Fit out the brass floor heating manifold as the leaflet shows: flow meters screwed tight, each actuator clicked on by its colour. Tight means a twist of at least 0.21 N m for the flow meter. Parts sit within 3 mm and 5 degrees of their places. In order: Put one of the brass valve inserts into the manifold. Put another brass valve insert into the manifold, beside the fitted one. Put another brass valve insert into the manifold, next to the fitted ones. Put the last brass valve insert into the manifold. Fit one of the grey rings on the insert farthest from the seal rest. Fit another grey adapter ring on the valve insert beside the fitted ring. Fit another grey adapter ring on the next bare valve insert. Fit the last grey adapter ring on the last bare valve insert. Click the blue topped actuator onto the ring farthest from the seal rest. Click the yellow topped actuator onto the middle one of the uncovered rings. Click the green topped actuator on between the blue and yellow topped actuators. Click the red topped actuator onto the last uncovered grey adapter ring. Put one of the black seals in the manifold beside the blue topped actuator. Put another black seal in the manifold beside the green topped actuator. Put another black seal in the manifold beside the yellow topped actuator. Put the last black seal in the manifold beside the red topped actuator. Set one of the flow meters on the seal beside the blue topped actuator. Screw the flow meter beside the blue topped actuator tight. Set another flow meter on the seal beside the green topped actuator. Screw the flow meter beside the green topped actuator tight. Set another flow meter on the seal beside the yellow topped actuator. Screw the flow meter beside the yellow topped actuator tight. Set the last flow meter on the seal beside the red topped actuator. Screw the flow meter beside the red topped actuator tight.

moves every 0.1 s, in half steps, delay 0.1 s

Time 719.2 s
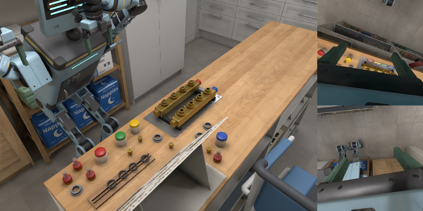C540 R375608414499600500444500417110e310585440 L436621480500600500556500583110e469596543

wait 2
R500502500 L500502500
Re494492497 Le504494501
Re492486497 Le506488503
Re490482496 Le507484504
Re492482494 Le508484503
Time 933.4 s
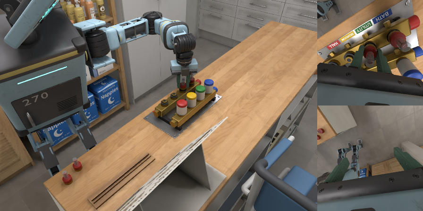C540 R339608336499600500420500440110e276561380 L523669475500600500599499510030e489621543

Re500498500 L500500500500546502500e500506500
L500500500500588502500
L500500500500606502500
L500500500500610502500
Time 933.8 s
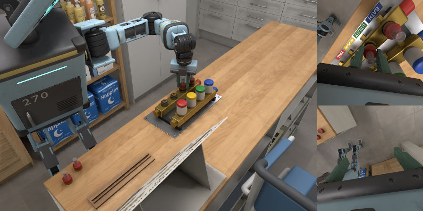C540 R339608336499600500420500440110e276561380 L523669475500600500591500459030e489621543

L500500500500610502500e502502500
L498500500500610502500
L498500500500610502500
Re500498500 L498500500500610502500e500502500
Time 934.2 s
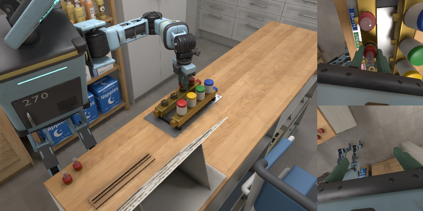C540 R339608336499600500420500440110e276561380 L523669475500600500531500405030e489621543

L498500500500610500500
L498500500500610500500
L498500500500610502500e502500500
L498500502500610502500
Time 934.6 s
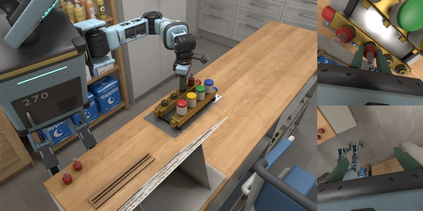C540 R339608336499600500420500440110e276561380 L523670475500600500443500418030e489621543

L498500502500610500500
L498500502500610500500e502502500
L500500502500610500500
L500500502500610500500
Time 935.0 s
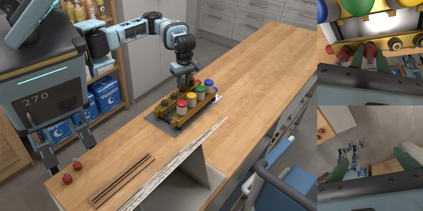C540 R339608336499600500420500440110e276561380 L523670475500600500403500476030e489621543

L500500502500610500500e502502500
L500500502500610500500
L500500502500610500500
L500500502500610500500e502500500
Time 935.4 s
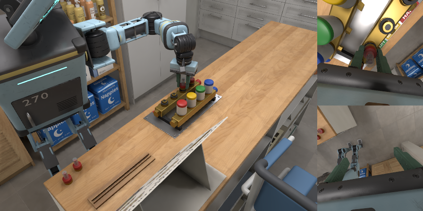C540 R339608336499600500420500440110e276561380 L523670475500600500417500555030e489621544

L500500502500610500500
L500500502500610500500
L500500502500610500500e502502500
L500500502500610500500
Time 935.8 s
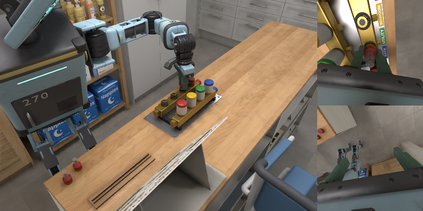C540 R339608336499600500420500440110e276561380 L523670475500600500494500600030e489621544

L500500500500610500500
Re500498500 L500500500500610500500e502502498
L500500500500610500500
L500500500500602500500
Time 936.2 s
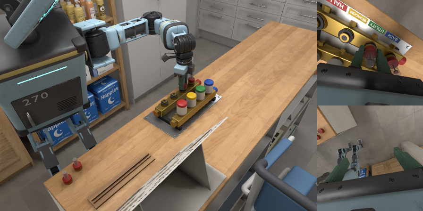C540 R339608336499600500420500440110e276561380 L523670475500600500568500573030e489621544

L500500500500564500500
hold
L500500500500504500500
hold
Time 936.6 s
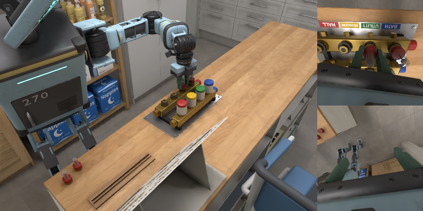C540 R339608336499600500420500440110e276561380 L523670475500600500581500559030e489621544

hold
L500500500500500500511
hold
hold
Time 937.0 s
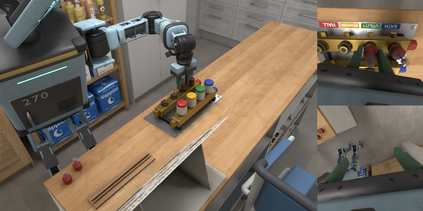C540 R339608336499600500420500440110e276561380 L523670475500600500581500558041e489621544

hold
L500500500500492500500
L500500500500454500500e502506500
L500500500500414500500
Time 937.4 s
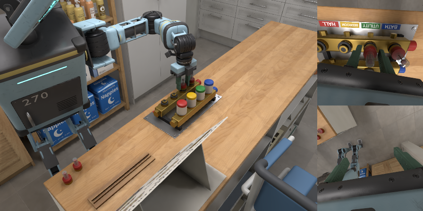C540 R339608336499600500420500440110e276561380 L523670475500600500572500569041e489621543

L500498500500394500500
L500500500500390500500e502500500
L500500500500390500500
L500500500500390500500
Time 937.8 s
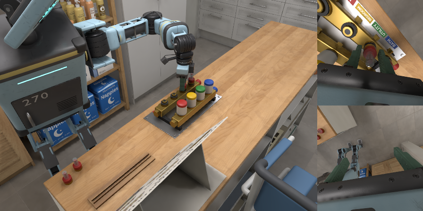C540 R339608336499600500420500440110e276561380 L523670475500600500489500599041e489621543

L500500500500390500500e502502500
L500500500500390500500
L500500500500390500500
Re500498500 L500500500500390500500e500504500
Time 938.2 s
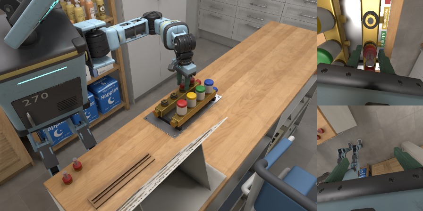C540 R339608336499600500420500440110e276561380 L523670475500600500426500568041e489621543

L500500500500390500500
L500500500500390500500
L500500500500392500500e502500500
L500500500500390500500
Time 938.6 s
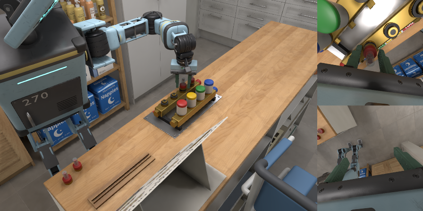C540 R339608336499600500420500440110e276561380 L523670475500600500400500492041e489621543

L500500500500390500500
Re500498500 L500500500502390500500e500504500
L500500500502390500500
L500500500500390500500
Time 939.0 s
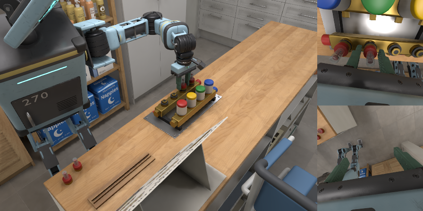C540 R339608336499600500420500440110e276560380 L523670475500600500438500422041e489621543

L500500500500390500500e502500500
L500500500500392498500
L500500500502392500500
Re500498500 L500500500502390500500e500504498
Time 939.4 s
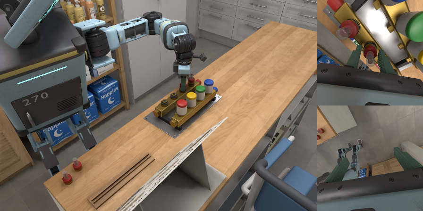C540 R339608336499600500420500440110e276561380 L523670475500600500515500401041e489621543

L500500500500390500500
L500500500500390500500
L500500500500390500500
L500500500500390500500e502502500
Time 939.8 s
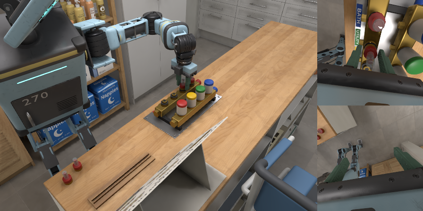C540 R339608336499600500420500440110e276560380 L523670475500600500583500444041e489621543

L500500500500390500500
L500500500502398500500
Re500498500 L500500500502436500500e502504498
L500500500500476500500
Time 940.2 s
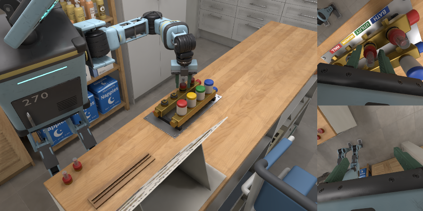C540 R339608336499600500420500440110e276561380 L523670475500600500600500509041e489621543

hold
L500502500500502500460
L500500500500502500500
hold
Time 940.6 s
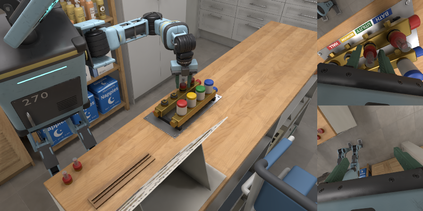C540 R339608336499600500420500440110e276560380 L523670475500600500599500510041e489622543

hold
hold
hold
hold
hold
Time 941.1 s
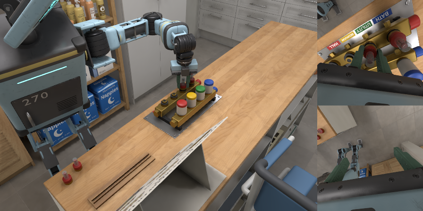C540 R339608336499600500420500440110e276561380 L523670475500600500599500510030e489622543

L500500500500508500500
L500500500500546500500
L500500500500586500500
L500500500500606500500
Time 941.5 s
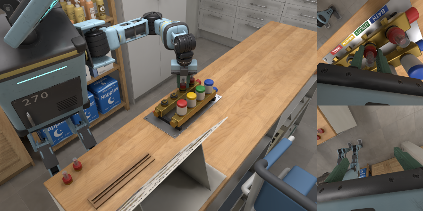C540 R339608336499600500420500440110e276560380 L523670475500600500597500477030e489621543

Re500498500 L500500500500610500500e500504500
L500500500500610500500
L498500500500610502500
L498500500500610502500e500500502
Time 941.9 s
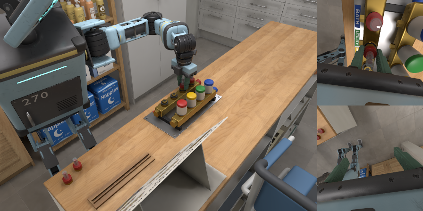C540 R339608336499600500420500440110e276560380 L523670475500600500550500413030e489621543

L498500500500610502500
L498500500500610502500
Re500498500 L498500500500610502500e500502500
L498500500500610502500
